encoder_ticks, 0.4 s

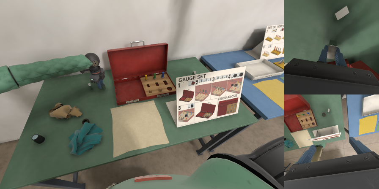R joints 164 67 -139 91 -66 111 -163, 625 -636 648, 0 0 -100, 0 -100 0, 110. L joints 81 36 -97 95 81 -78 124, 803 115 57, 0 0 -100, 89 -46 0, 24. Torso joints 757. Base. Head -14 49. Camera 140 -23 663, 63 -16 -76, -25 -97 0
3916,2816,461,3088,1293,3309,191,110,2965,2453,947,3133,2964,1157,3460,24,757,0,0,2048,1886,2602

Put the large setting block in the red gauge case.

3915,2817,461,3088,1292,3308,191,110,3001,2452,964,3167,2996,1121,3454,18,758,0,0,2048,1886,2601
